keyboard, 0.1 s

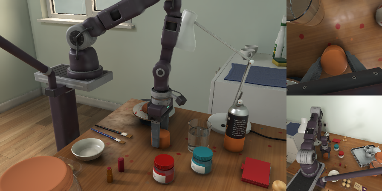R 59 504 798, 0 100 0, -45 0 -89, 65. Camera 527, 0 39 92, 100 0 0

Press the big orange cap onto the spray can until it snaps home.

> d1 r6 x4
